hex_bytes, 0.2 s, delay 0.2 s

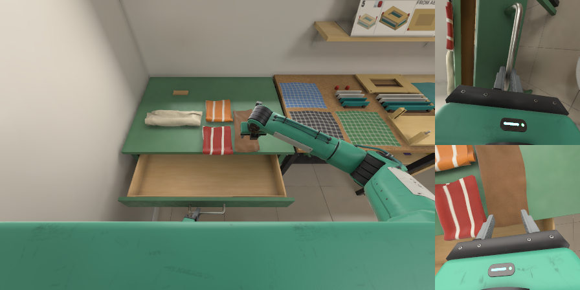R 156 638 498, 1 94 34, 100 -1 -1, 60. L -90 810 185, 25 54 81, -1 83 -55, 12. Base. Head 0 55. Camera 1506, 0 82 57, 100 0 0

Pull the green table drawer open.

80080080080080080074280D8257CD7E47FF7F9EE0800800800800800
